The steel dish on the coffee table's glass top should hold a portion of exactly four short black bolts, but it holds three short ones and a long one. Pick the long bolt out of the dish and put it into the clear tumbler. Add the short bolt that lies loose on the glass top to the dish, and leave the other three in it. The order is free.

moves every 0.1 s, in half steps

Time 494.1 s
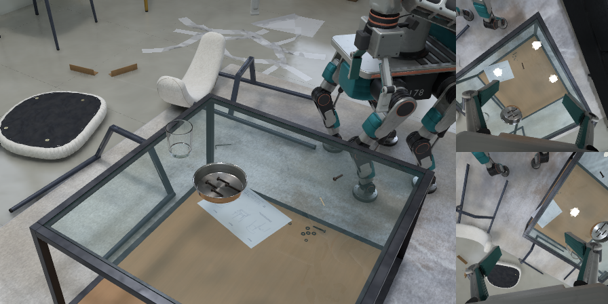C537 R516635614500600500521500402144e514566698 L583645499500600500521500402144e663602485

hold
R500510500 L500508500
R502528499501500498500e495506497 L502524499501500498500e502502499
R502542499e491514497 L502538501e504508501
R500542500e491514497 L502540499e505512503
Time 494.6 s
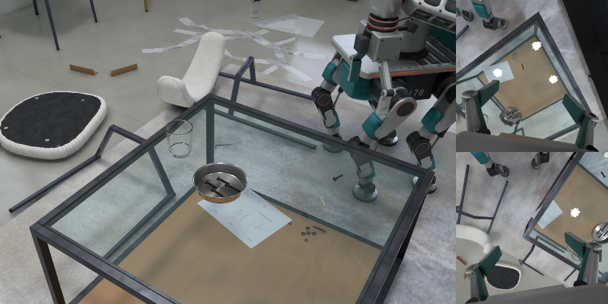C537 R516638614501600500521500402144e513567698 L583648499501600501521500402144e663602485

R498522501499500502500e496500501 L498524499499500502500e507510502
R498500501e502486501 L498506499e504504501
Re502488501 Le504496501
L498502501
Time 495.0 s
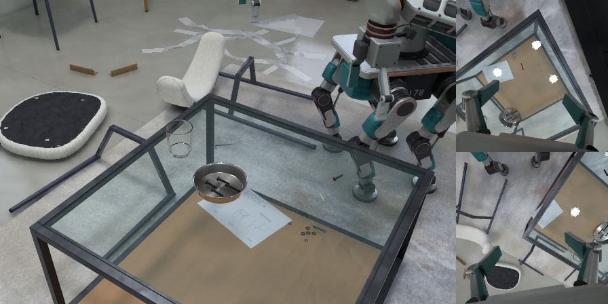C537 R516641614500600500521500402144e513567698 L583651499500600500521500402144e664603485

R500500500
hold
hold
L500488500
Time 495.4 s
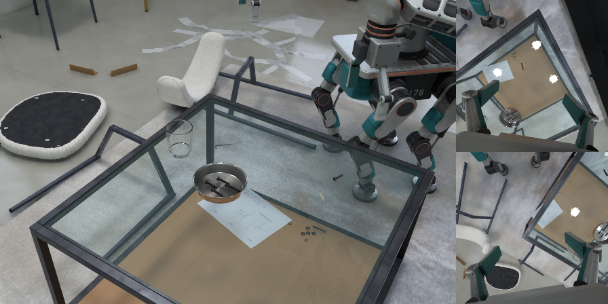C537 R516641614500600500521500402144e513567698 L583651499500600500521500402144e664603485

L500470500
L500442500
L500418500
L500406500
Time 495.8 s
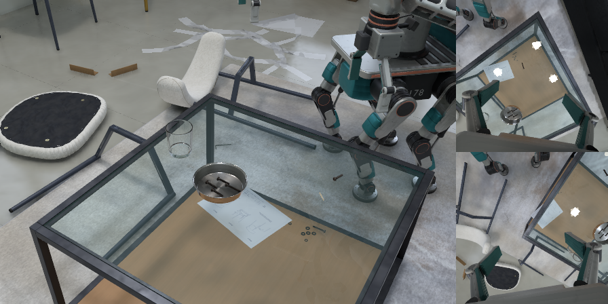C537 R516641614500600500521500402144e513567698 L583643499500600500521500402144e663601485

L500406500
L500424500
L500446500
L498468501e493482496
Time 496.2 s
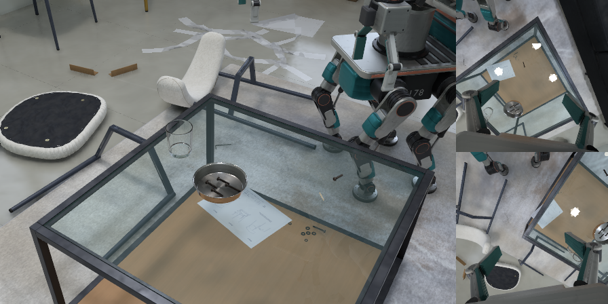C537 R516641614500600500521500402144e513567698 L583630499500600500521500402144e659597483

hold
hold
hold
hold
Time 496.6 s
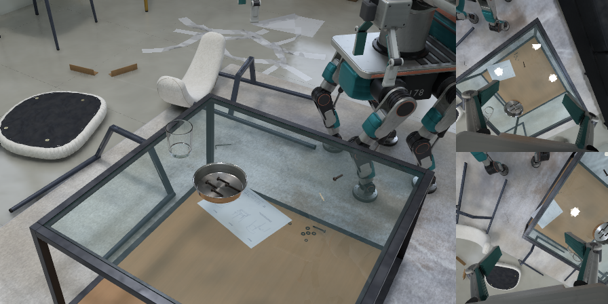C537 R516641614500600500521500402144e513566698 L583628499500600500521500402144e659596483

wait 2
L499502498
L501502496
L500504494502498501500
L500504492
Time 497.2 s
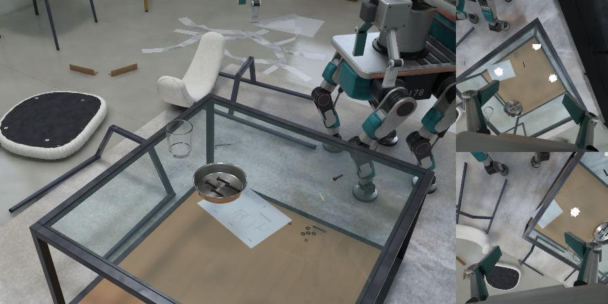C537 R516641614500600500521500402144e513566698 L583628499500600501521501402144e659596483

L499506488502498501500
L499508484502498501500e504514501
L499512482505496503500e505516503
L498514480506496505500e509522503
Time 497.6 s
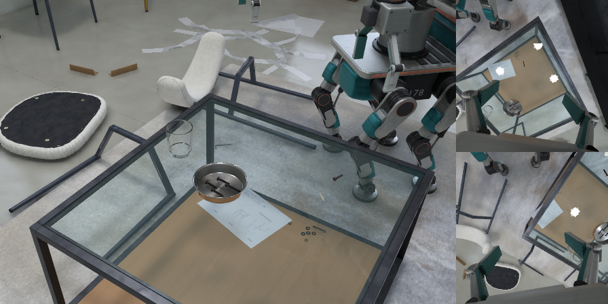C537 R516641614500600500521500402144e513566698 L583630496499600503523503403144e660597483

L498516478506494505500e509522503
L497520476506494505500e509524502
L496524472507494504500e509524503
Re500502500 L495528470507494504500e508530506
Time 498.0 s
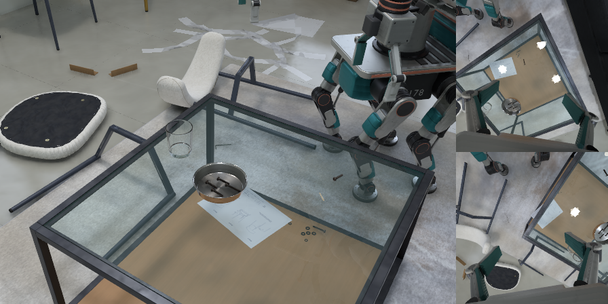C537 R516641614500600500521500402144e513566698 L582633492497600506526507404144e662601484

L495532470509496503500e508536506
L495534470510496505500e506538507
L493540471510496505500e504544507
L491546469510496505500e502548508
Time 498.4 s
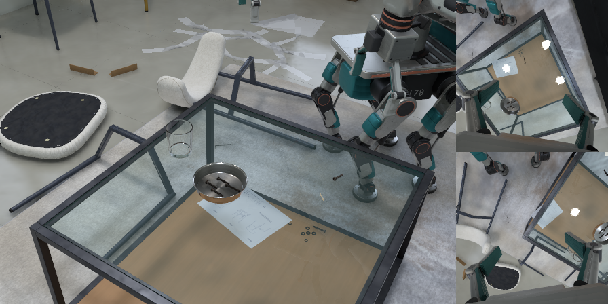C537 R516641614500600500521500402144e513567698 L581639487494599512528513405144e662606485

L488550472511496507500e496548507
L484554473511498507500e496550507
L481560477512498507500e490552507
L475564480512500507500e488554508
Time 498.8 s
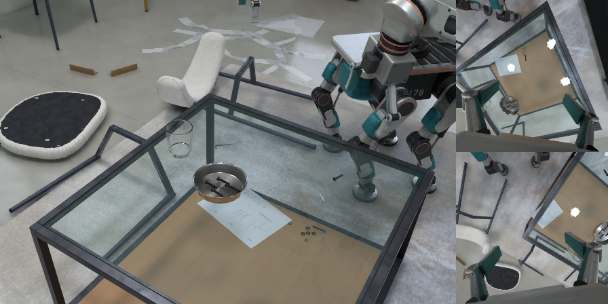C537 R516641614500600500521500402144e513567698 L578648483491598519529521406144e662614486

L473568485512502507500e479558508
L467572489512504507500e473560508
L461576495512506507500e467562508
L454578499511508507500e463562509
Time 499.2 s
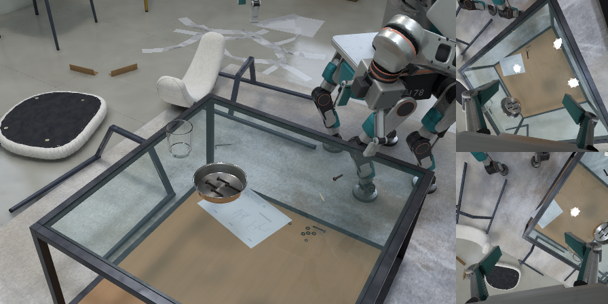C537 R516641614500600500521500402144e513567698 L573659481488596526526528408144e658623487

L447578505511510507500e457562509
L443578511508512506500e448560509
L436578517508514506500e445558510
L432576522506516507500e438554510
